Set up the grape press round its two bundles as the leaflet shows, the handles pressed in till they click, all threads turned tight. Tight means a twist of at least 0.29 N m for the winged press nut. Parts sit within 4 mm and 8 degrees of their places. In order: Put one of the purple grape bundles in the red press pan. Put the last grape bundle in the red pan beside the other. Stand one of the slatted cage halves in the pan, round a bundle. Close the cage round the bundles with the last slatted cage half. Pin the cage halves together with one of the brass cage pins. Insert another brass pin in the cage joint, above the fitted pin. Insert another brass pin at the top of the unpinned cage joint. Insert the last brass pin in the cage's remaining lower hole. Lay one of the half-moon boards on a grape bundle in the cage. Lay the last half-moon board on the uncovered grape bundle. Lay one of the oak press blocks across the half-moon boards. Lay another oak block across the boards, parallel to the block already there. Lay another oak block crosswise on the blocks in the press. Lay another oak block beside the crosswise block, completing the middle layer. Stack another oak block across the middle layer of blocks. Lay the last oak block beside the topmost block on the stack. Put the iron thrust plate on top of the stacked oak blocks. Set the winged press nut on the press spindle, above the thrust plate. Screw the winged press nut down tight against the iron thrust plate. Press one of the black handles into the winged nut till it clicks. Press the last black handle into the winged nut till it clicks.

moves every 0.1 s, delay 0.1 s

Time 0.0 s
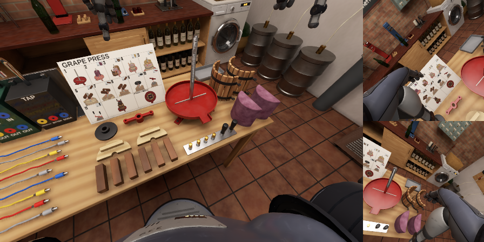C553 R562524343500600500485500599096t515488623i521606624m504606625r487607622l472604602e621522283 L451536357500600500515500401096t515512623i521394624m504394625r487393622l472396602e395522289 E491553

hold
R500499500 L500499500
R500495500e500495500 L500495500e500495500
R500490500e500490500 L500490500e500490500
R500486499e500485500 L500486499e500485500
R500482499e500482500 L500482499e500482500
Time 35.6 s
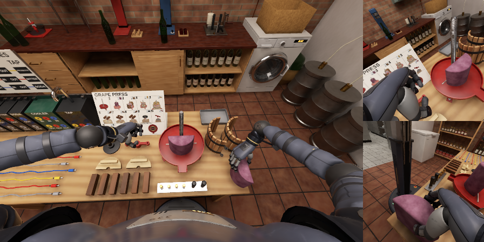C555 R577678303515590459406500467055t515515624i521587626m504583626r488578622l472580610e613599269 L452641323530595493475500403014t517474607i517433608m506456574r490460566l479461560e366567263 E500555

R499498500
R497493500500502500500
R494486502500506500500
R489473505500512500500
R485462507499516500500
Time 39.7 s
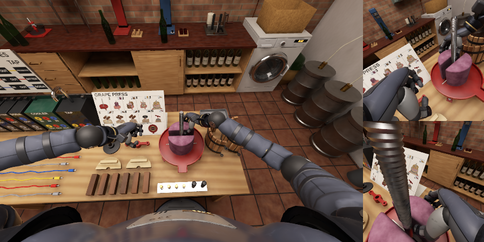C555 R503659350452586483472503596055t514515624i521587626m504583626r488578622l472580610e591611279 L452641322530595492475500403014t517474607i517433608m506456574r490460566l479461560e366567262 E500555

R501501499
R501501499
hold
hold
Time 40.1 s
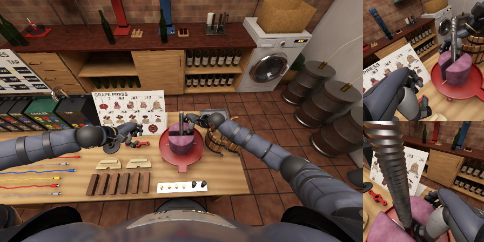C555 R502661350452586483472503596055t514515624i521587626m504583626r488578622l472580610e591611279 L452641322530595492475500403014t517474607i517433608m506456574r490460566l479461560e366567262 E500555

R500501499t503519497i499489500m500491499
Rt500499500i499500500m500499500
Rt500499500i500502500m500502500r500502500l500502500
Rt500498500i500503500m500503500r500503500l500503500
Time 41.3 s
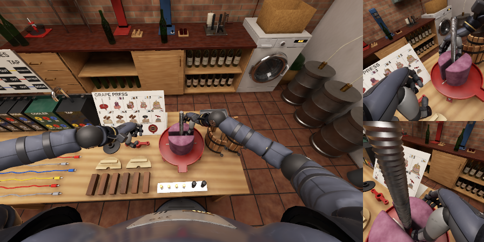C555 R503658350454586480466503594074t515503625i521592626m504591626r488591622l472592608e591610281 L452641323530595493475500403014t517474607i517433608m506456574r490460566l479461560e366567263 E500555

R506478506500483498500
R511481504500482497500
R518486502500482497500t500507500i500494500m500492500r500493500l500489501
R525490500501483498500t500511500i500490500m500488500r500489500l500486501
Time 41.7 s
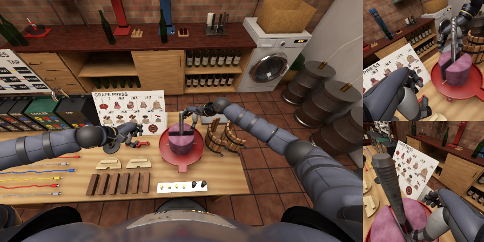C555 R507650352464588470443505582072t515503625i521590626m504590626r488590622l472591608e593602288 L452641322530595493475500403014t517474607i517433608m506456574r490460566l479461560e366567263 E500555

R531494498501483498500t500510500i500490500m500488500r500489500l500488500
R533496497501482498500t500510500i500490500m500488500r500488500l500496500
R531498498501482498500t500509500i500490500m500494500r500495500l500496500
R527500499501482497500t500508500i500494500m500495500r500495500
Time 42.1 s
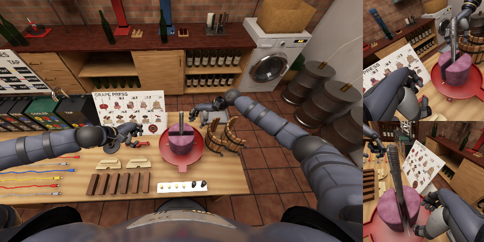C555 R520648351475590463424505564045t515516625i521577626m504575626r488575622l473577609e597597290 L452641323530595493475500403014t517474607i517433608m506456574r490460566l479461560e366567263 E500555

R522502499501482497500t500503500i500496500l500497500
R518504499501482498500t500501499i500497499m500498499
R517505500501482498500t500501500i500499500e493493510
R516506499502482498500e493493510
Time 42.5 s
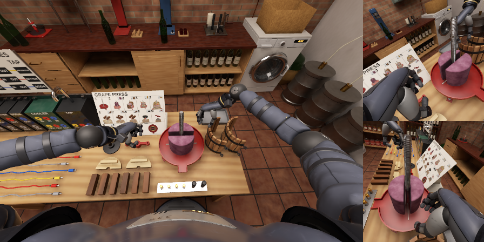C555 R530649350489591460409507542035t516521624i521570625m504571625r488572622l473574609e596595292 L452641323530595493475500403014t517474607i517433608m506456574r490460566l479461560e366567263 E500555

R514507500502483498500e491495510
R512509500502483498500
R509510501502482498500
R507512502502482498500
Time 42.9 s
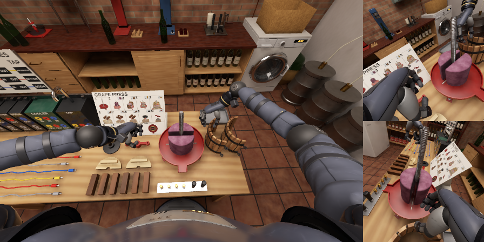C555 R537653350502592462402509517034t516522625i521571626m504571625r488572622l473574609e592592297 L452640323530595493475500403014t517474607i517433608m506456574r490460566l479461560e366567263 E500555

R504512503502483499500
R502512503502486499500
R501509502501490499500
hold
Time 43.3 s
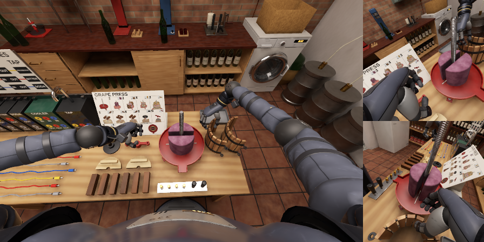C555 R539658351512593466401510494034t516522625i521571626m504571625r488572622l473574609e584592302 L452641323530595493475500403014t517474607i517433608m506456574r490460566l479461560e366567263 E500555

hold
hold
R500506500501500499500
R500513501
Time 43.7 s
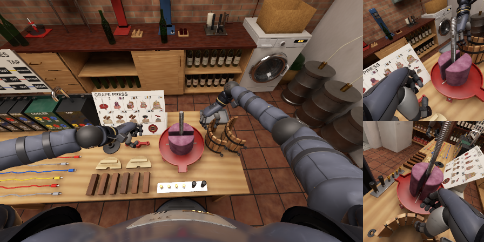C555 R539658352513593466401511492034t516522625i521571626m504571625r488572622l473574609e582591303 L452640323530595493475500403014t517474607i517433608m506456574r490460566l479461560e366567263 E500555

R499518501500501499500
R499521501t499505500i500494500m500497501r500495500l500496500
R500519500t499506500i500493500m500496501r500494500l500495500
R500514500t500506499i500493499m500495500r500494500
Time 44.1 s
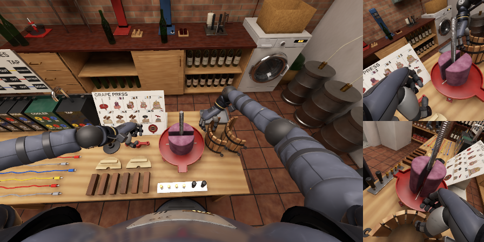C555 R539667352514593466401512493029t515525625i521568626m504570625r488570622l473572609e578593303 L452641323530595493475500403014t517474607i517433608m506456574r490460566l479461560e366567263 E500555

R500508500t500506500i500493500m500494500r500494500l500495500
Ri500494500m500494500r500494500l500495500
R501500500501500500500t500504500i500495500m500495500r500494499l500495500
Rt500505500i500493500m500494500r500494499l500495500
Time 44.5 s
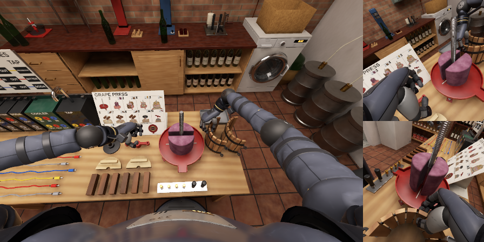C555 R539670352514593467401512492015t515531625i521560626m504562626r488562622l473566609e575594303 L452640323530595493475500403014t517474607i517433608m506456574r490460566l479461560e366567263 E500555

Rt500505500i500494500m500494500r500495500l500495500
Rt500505500i500499500m500494500r500496500l500495500
R500500500t500501500i500500499m500494500r500495500l500495500
Rt501510496i500491497m500497498r500493500l500491500
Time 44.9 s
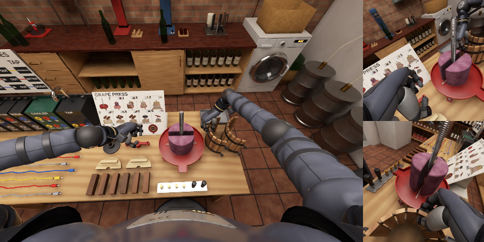C555 R539669352514593467401512493008t515535625i521557626m504557626r488556622l473559609e575594303 L452641323530595493475500403014t517474607i517433608m506456574r490460566l479461560e366567263 E500555

Rt502520492i499486495m500495496
Rt503528488i499484494m501493495
Rm501495497
hold
R501499500
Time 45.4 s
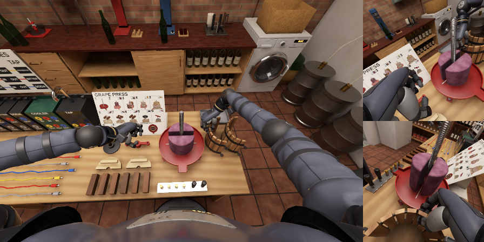C555 R539669352513594468401512492005t515535625i521554626m504555625r488552622l473551609e575594303 L452640323530595493475500403014t517474607i517433608m506456574r490460566l479461560e366567263 E500555

R502494501499503500500
R502486504499506500500
R503475511500511499500m500495498r501495497
R505466519500516499500
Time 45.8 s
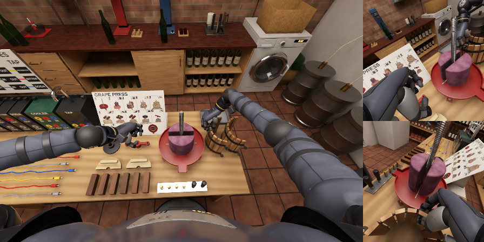C555 R539667353512593466401511497005t515535624i521555626m505555625r488552623l473551609e578594302 L452641322530595492475500403014t517474607i517433608m506456574r490460566l479461560e366567262 E500555

R507465527500519499500e511483506
R506468532500519500500e503481510
R504472533500519500500
R500474532500519499500
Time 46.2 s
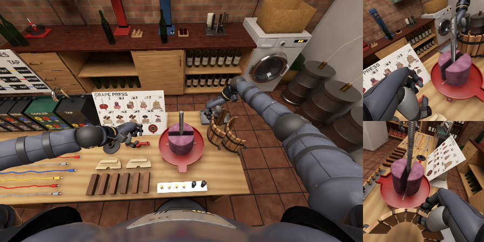C555 R542653364503593464403512523005t515535625i521555626m505555625r488551622l473551609e582588305 L452640323530595493475500403014t517474607i517433608m506456574r490460566l479461560e366567263 E500555

R495476530500519499500
R491477528500519499500m500497499r500496498
R487479526500519499500
R483480525500519499500
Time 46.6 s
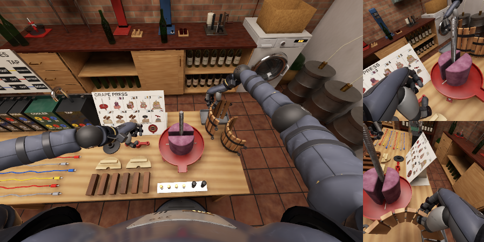C555 R540643377493593464414513550005t515535625i521555626m504555625r488551622l473551609e579582309 L452640322530595493475500403014t517474607i517433608m506456574r490460566l479461560e366567263 E500555

R480482524500519499500
R478483523500519499500
R477483521500519499500
R476483520500520500500
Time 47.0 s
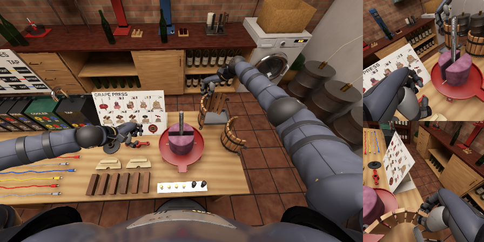C555 R531636388484593467432514572005t515535625i521555626m504555625r487551622l473551609e574578312 L452640322530595493475500403014t517474607i517433608m506456574r490460566l479461560e366567262 E500555

R475485517501520500500
R473488512500519499500e494494503
R471494502500519499500e501498502
R469499491500518500500e509504497
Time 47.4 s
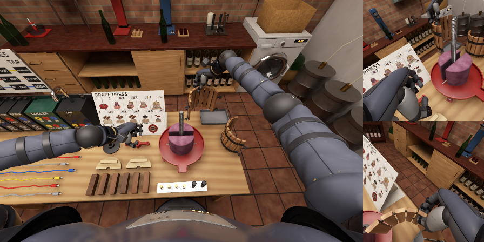C555 R520630396476593473456514589005t515535625i521555626m504555625r487551622l473551609e571576313 L452640322530595493475500403014t517474607i517433608m506456574r490460566l479461560e366567262 E500555

R470510474499515500500e517511492
R471516462499512500500
R474521455499509500500
R476521456500507501500
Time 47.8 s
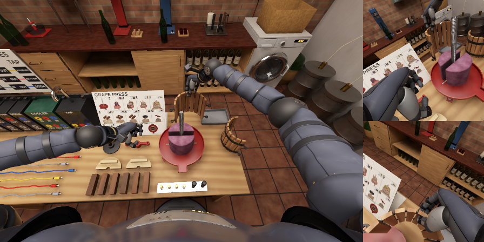C555 R507634386471594479477515596005t515535625i521555626m504555625r487551622l473551609e577580310 L452640322530595492475500403014t517474607i517433608m506456574r490460566l479461560e366567262 E500555

R482524462499506501500t502527489i499484494r501495498
R488524471499504500500
R496521483499502500500
R500515491
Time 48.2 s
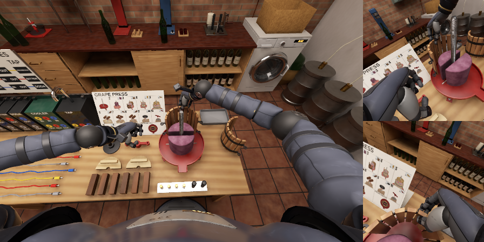C555 R498644370469593482486514598005t515535625i522555626m504555625r487551622l473551609e581588305 L452640323530595493475500403014t517474607i517433608m506456574r490460566l479461560e366567263 E500555

R502507496
R501501499
R500499500
hold
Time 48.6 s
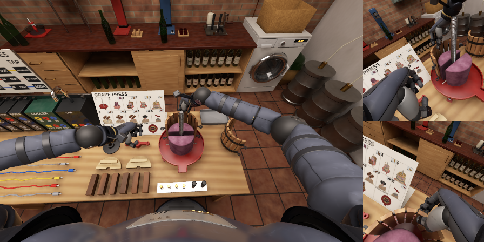C555 R498649368469593482486514598005t515535625i522554626m504555625r487551622l473551609e581590304 L452640322530595493475500403014t517474607i517433608m506456574r490460566l479461560e366567262 E500555

hold
Ri498484493m500498499r501494497
R500498499
hold
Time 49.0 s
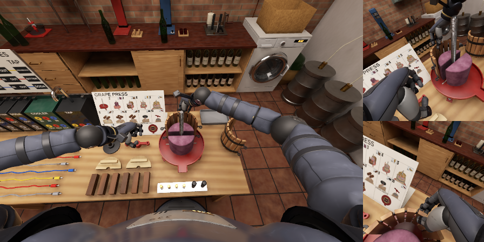C555 R498649368469593482486515598005t515535625i522554626m504555625r487551622l473551609e581590304 L452640322530595493475500403014t517474607i517433608m506456574r490460566l479461560e366567263 E500555

hold
hold
R501502497500501500500
R502505494501502500500
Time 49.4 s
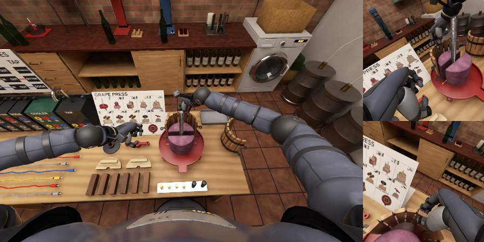C555 R498649368469593482486514598005t515535625i521554626m504555625r487551622l473551609e581590304 L452640322530595493475500403014t517474607i517433608m506456574r490460566l479461560e366567263 E500555

R502506491e505502496
R501504491e505501497
R501502491e505502496
R501500491e505502496
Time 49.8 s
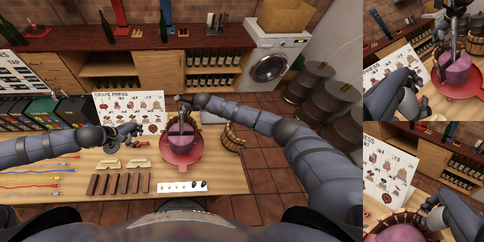C555 R499652364468593483488513598005t515535625i521554626m504555625r487551621l473551609e583592302 L452640323530595492475500403014t517474607i517433608m506456574r490460566l479461560e366567263 E500555

R500499491e505501497
R500499492e504501498
R500499495e503500499
Re502499499
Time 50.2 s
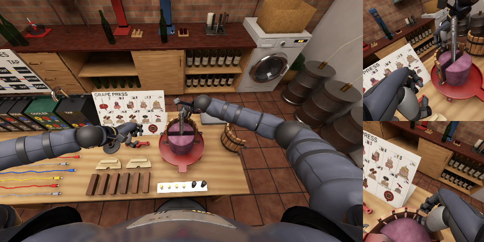C555 R499652361468593483488513598005t515535625i521554626m504555625r487551621l473551609e584593301 L452640322530595492475500403014t517474607i517433608m506456574r490460566l479461560e366567263 E500555

hold
hold
R500499499500500500500t501521492i499488495m500499500r501495498
Rt500507498i500496499r501498499
Rt500499500i500501500m500501500r500501500l500501500
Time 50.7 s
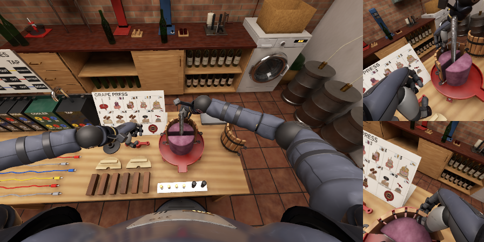C555 R499652361468593484488513598005t515535625i521555626m504555625r487551622l473551609e585593300 L452641323530595493475500403014t517474607i517433608m506456574r490460566l479461560e366567263 E500555

Rt500498500i500502500m500502500r500503500l500503500
R500500500t500497500i500503500m500504500r500504500l500504500
Rt500496500i500504500m500505500r500505500l500505500
Rt500494499i500509499m500507500r500511500l500510500
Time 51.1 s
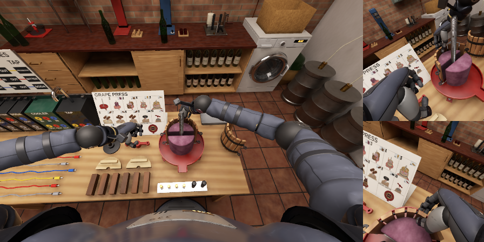C555 R499652361468593484488513598012t515532625i521558626m504559625r487554621l473554609e585593301 L452641323530595493475500403014t517474607i517433608m506456574r490460566l479461560e366567263 E500555

Rt500497499i500507499r500511500l500508500
Rl500507500
Rt500501500i500501500l499506500
R500499500
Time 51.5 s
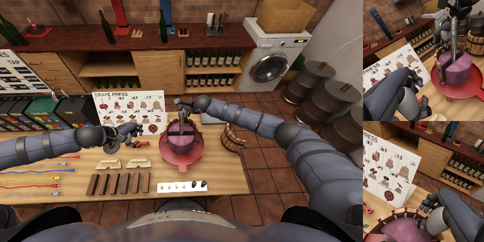C555 R499652361468593483488513598022t515528624i521565625m504564625r487565621l473563609e585593301 L452641323530595493475500403014t517474607i517433608m506456574r490460566l479461560e366567263 E500555

R500494500
R501488500501501500500
R504485500502504500500
R506484499502508500500
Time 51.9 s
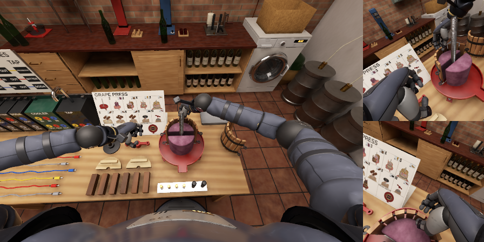C555 R499648361468594485489512599021t515529624i521565625m504565625r487566621l472568609e585592301 L452641323530595493475500403014t517474607i517433608m506456574r490460566l479461560e366567263 E500555

R509485498503512499500
R513486498504515499500e508500496
R516488498505517499500e508501495
R519490497505517499500t500496500i500504500m500504500r500504500l500504500e508502494
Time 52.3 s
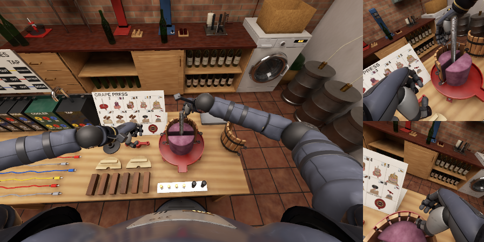C555 R504642361467594496509507599021t515529624i521565625m504565625r487566621l472568609e589592299 L452641323530595493475500403014t517474607i517433608m506456574r490460566l479461560e366567263 E500555

R527495494504517498500t500494500i500506500m500507500r500506500l500506500
R535500491504517497500
R538503490504517497500t500497500
R539504490504516497500
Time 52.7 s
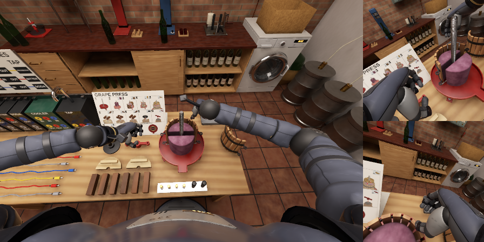C555 R517640358471595511534499594033t515523624i521571625m504571625r487571621l472573609e594594295 L452641323530595493475500403014t517474607i517433608m506456574r490460566l479461560e366567263 E500555

R539506491504516497500e517502485
R539508491504517496500e515502486
R539509491503517496500e512503486
R539509491503517496500e510503487
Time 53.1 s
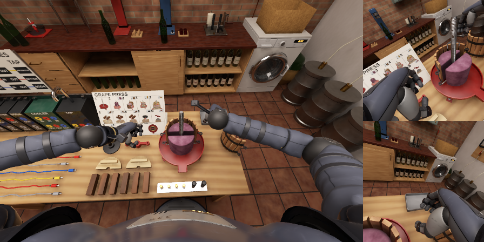C555 R534643355480595523557492582034t515523624i521571625m504572625r487572621l472574609e602595288 L452641323530595493475500403014t517474607i517433608m506456574r490460566l479461560e366567263 E500555

R538508491503517496500
R538509491503517495500
R535509493503517495500
R530511495503517496500
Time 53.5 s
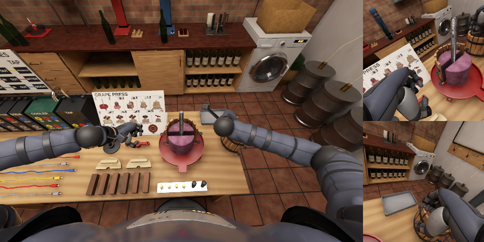C555 R552647351493595531575484564034t515523624i521571625m504572625r487572621l472574609e606597282 L452641323530595493475500403014t517474607i517433608m506456574r490460566l479461560e366567263 E500555

R524512497502517496500e494507499
R518514500502517495500e488508504
R513515503502517495500
R510516504501517495500
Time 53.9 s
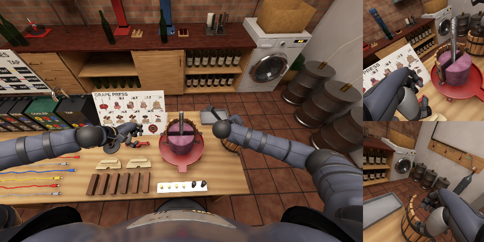C555 R562652351508593535588477542034t515523624i521571625m504572625r487572621l472574609e604600280 L452641323530595493475500403014t517474607i517433608m506456574r490460566l479461560e366567263 E500555

R507514504501515495500
R504511503501511496500
R502506502501506498500
R501502500
